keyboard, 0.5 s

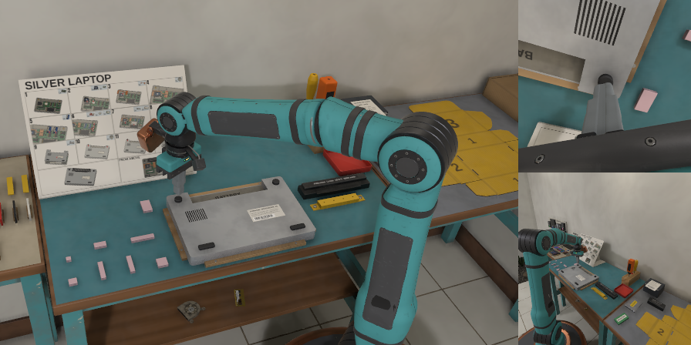R -106 926 1088, 0 100 0, -61 0 -79, 0. Camera 994, 7 62 79, 99 -11 0

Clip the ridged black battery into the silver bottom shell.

> d109 r8 w35 q15 z36
